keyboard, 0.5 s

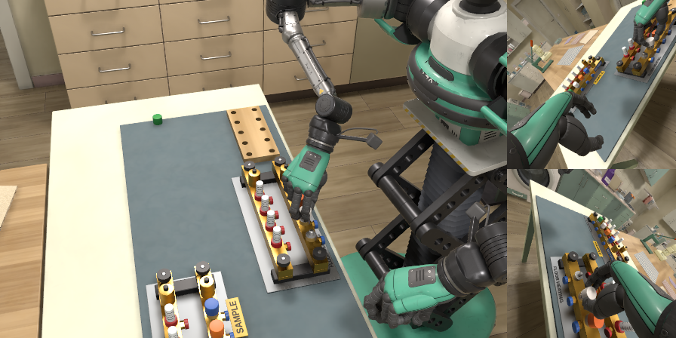R 109 853 870, -5 100 -1, -53 -3 -85, 18, tips 15 31 124, 24 63 125, 6 65 126, -10 43 56, -22 42 51. L 231 776 550, 0 100 1, 98 0 -20, 42, tips 15 -18 124, 24 -75 126, 6 -75 125, -9 -40 66, -21 -39 60. Base. Camera 945, 0 65 76, 100 0 0

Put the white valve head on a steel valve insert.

R> f4 x14 thumb -1 -10 3 index 0 4 1 middle 0 7 3 L> x1
